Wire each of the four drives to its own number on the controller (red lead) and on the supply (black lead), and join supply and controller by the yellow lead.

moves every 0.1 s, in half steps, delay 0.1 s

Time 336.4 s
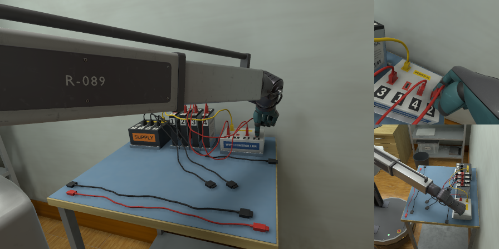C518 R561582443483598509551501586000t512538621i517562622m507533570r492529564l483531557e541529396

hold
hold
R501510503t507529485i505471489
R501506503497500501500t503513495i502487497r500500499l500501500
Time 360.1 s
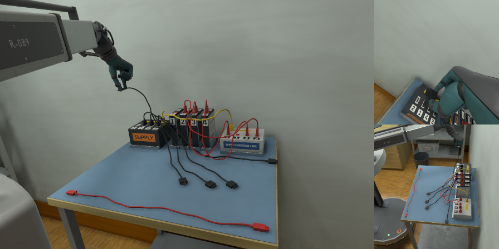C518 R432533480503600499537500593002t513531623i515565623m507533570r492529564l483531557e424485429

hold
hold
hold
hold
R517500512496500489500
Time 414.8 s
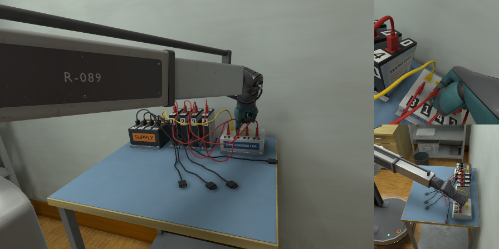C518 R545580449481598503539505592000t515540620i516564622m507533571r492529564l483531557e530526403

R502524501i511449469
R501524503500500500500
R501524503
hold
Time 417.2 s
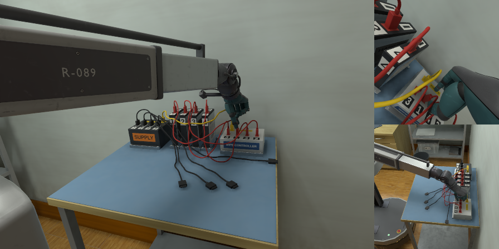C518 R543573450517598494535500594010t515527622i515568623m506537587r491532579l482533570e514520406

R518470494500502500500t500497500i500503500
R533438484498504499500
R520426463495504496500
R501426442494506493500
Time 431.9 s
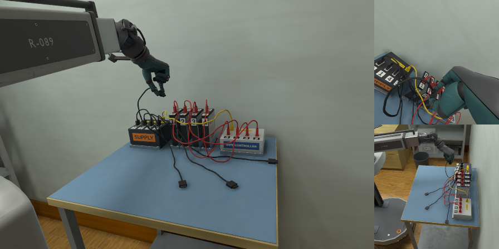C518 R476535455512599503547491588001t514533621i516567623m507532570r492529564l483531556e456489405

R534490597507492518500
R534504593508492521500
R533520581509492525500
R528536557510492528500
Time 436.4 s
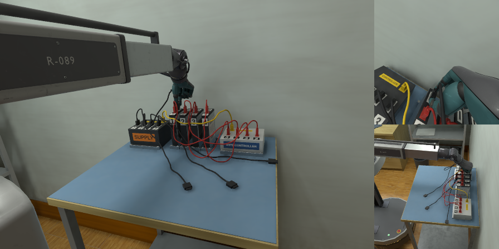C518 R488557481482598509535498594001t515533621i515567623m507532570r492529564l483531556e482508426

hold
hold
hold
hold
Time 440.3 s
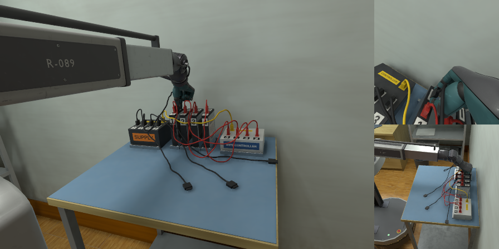C518 R489560480483598510535497594000t514535621i515567623m507532570r492529564l483531556e482511426

R498516504
hold
hold
hold
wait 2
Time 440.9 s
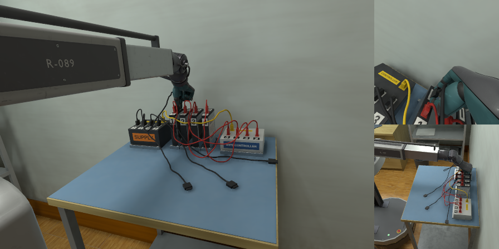C518 R489560481483598510535497594000t514536621i515567623m507532570r492529564l483531556e482511426

hold
hold
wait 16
R496514505493500491500
R493512506489500480500
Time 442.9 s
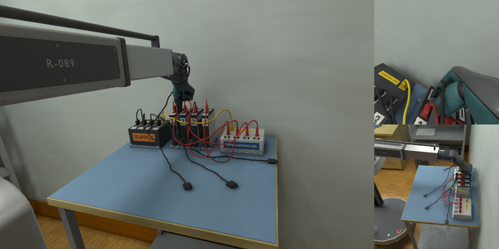C518 R489560481485599508535498594000t514536621i515567623m507532570r492529564l483531556e481510427

R491510507488500477500
R491510507487500479500
R493510506493500486500
hold
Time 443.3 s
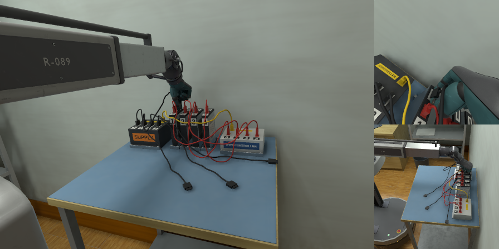C518 R488560481498600501535500594000t512535621i515567623m507532570r492529564l483531556e476509429

hold
hold
hold
hold
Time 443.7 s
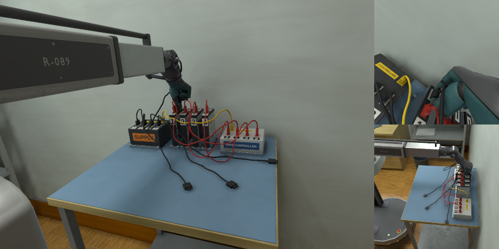C518 R488560481499600501534500594000t512535621i515567623m507532570r492529564l483531556e475509430

R497508503l500500501
R497506501t508533482i508460484m500500503r499500502l500500502
R499504502499500497500t504511495i503482496m500502507r499501506l500501509
Rt503492501i501501500m499501512r499502513l500501509
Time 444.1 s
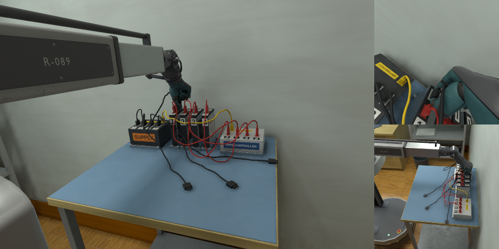C518 R488560481499600501534500594000t513535621i515567623m507532571r492529565l483531557e475509430

Rt502489501i500504500m499502509l500501511
R498502499t503488501i500505500
R498498499502502501500t503487501i499504500m500501503r500501502l500501502
R497494497t504487501i499501500m500501503l500501502
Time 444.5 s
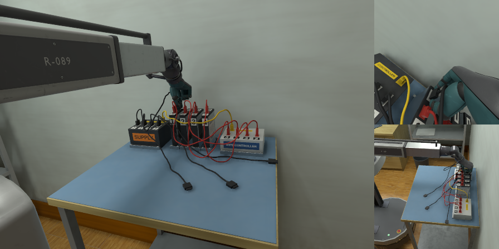C518 R489560481498600500535500594009t512528621i515571623m506535582r491531578l482532569e475508430

R495488496504500502500t505488501m500501503l500501502
R496484498506500502500t506492501i500499500m500501503
R496482500505500504500t506494501m500501503
R496484500503500503500t507496501
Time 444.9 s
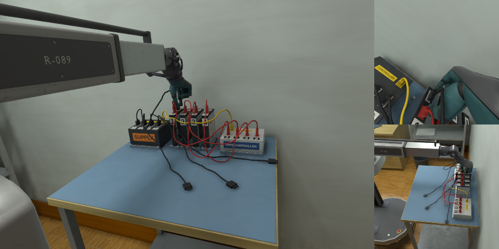C518 R489557481497600503534498594018t512520622i515571623m506536586r491531578l482532570e476506428

R496490500t508498501
R496496500502502501500
Rt508500500
Rt509500500
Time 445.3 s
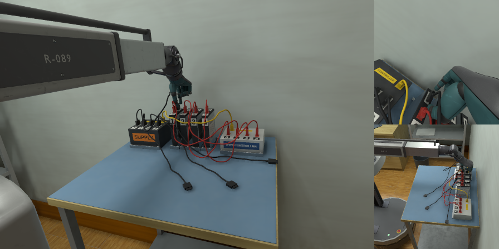C518 R489556481496600505535497594018t513520622i515571623m506536587r491531578l482532570e476505428

Rt509501500
Rt509501500
Rt506501500i500499500
Rt503505500i500498500
Rt503512498i501490499m500500499r500499498l500499500
Rt505528491i504473493m500499496r500499496l501499497
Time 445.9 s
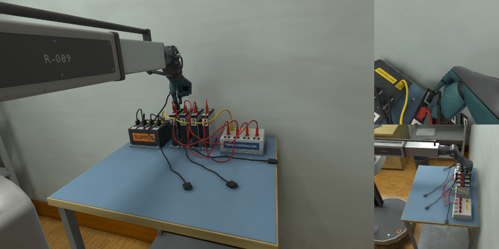C518 R488555481496600505535497594013t513524622i515570623m506536587r491531578l482532570e476505428

Rt506538482i507460483m500498496l501499496
Rt500497501i499505500m500501501r500500501l500501502
Rt500495502i499508501r500501502l500501502
Rt500493502i498514502
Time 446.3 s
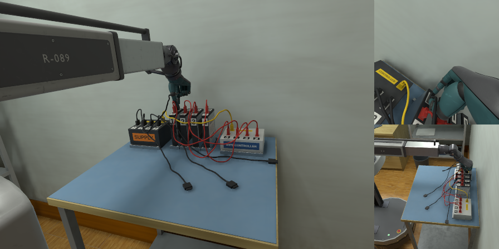C518 R488555481496600505535497594004t515531621i516564622m506536585r491531578l482532569e475505428

R501506503499500502500t500493502i499507501l500500502
R501506503498500504500t500494501i500501500l500500502
R502508501499500506500t500496501i500498500
R500510500499500508500
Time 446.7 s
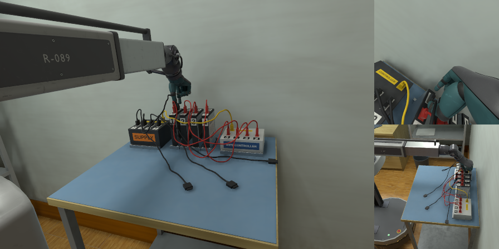C518 R488555481494600504535498594012t514526622i515570623m506537586r491532578l482532570e476505428

R500510500499500508500t501497501
hold
hold
hold
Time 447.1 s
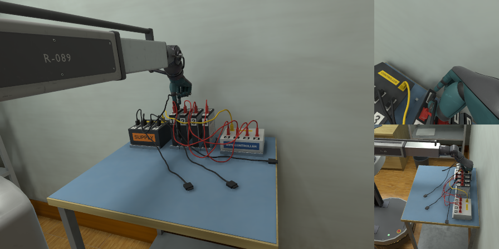C518 R488556481490599503535500594011t514527622i515569623m506537586r491532578l482532570e478505429

R501510503t502496502
R503510503
R502510505t503496502
R502510505t503497501
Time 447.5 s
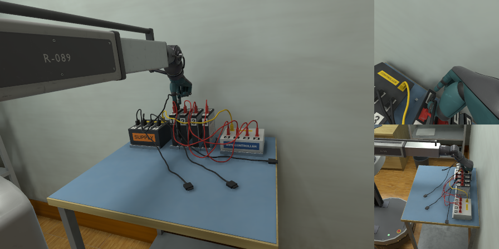C518 R488556482490599503535501594012t514525622i515569623m506537586r491532578l482532570e478505429

R503510508
R503508508t503499500
Rt503501500
Rt502503500
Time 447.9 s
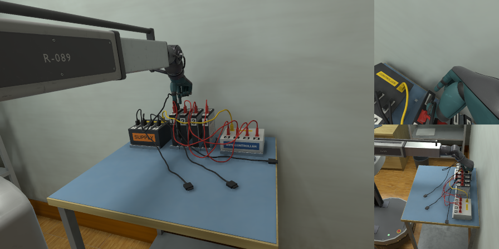C518 R488555482490599503535501594016t515521623i515569623m506537586r491532578l482532570e479505430

Rt502505500
hold
Rt502506500
Rt502507500
Rt501505500i500497500
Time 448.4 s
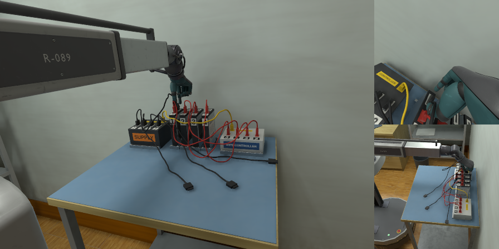C518 R488555482490599503535501594015t515522623i515569623m506537586r491532578l482532570e478505430

R500508500t500507499i501493499
R499508497t500508499
R498508495503500499500
R499508493505500498500i500501500
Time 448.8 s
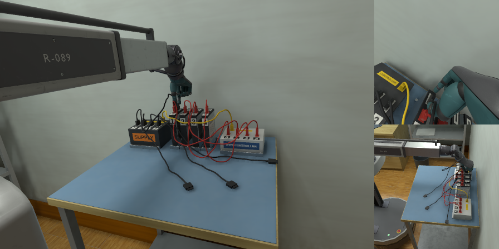C518 R488555482490599503535501594010t514525622i516563622m506537586r491532578l482532570e478505430

R499506493505500498500t501505500
R498506495504500500500t501504500
R499506497t500504500i499501500
Rt501504500i500501500
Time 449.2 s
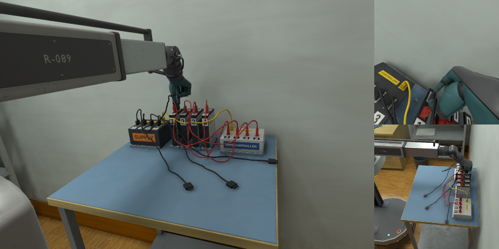C518 R487555480491599506535497594003t514532622i516564622m506537586r491532578l482532570e477506426

Rt501504500i500505500
R502506501t501504500i500505501
Rt501504500i500506501
Rt501504500i500505500
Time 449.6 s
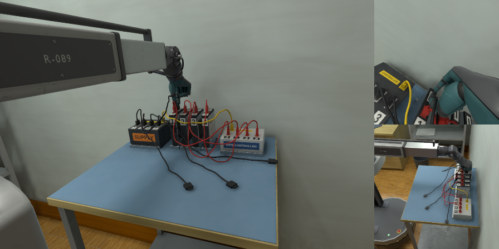C518 R487555480491599506535497594003t514534622i515569623m506537586r491532578l482532570e477506426

Rt501504500
Rt501504500
Rt501504500
Rt501504500
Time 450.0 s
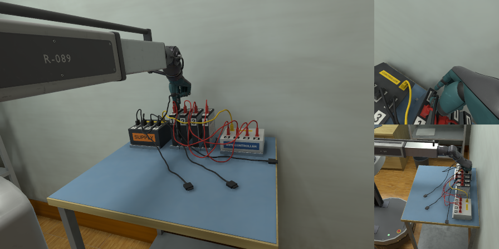C518 R487555480491599507535497594003t514537622i515573623m506537586r491532578l482532570e477506426

Rt501504500
Rt501505500
hold
Rt501505499
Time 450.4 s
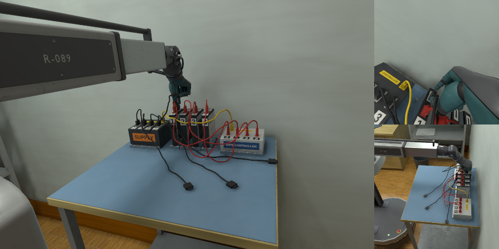C518 R487555480491599507535497594001t514538623i515573623m506537586r491532578l482532570e477506426

Rt501506499
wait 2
Rt501506499
Rm500499500
Rt501507499
R502510505498500499500
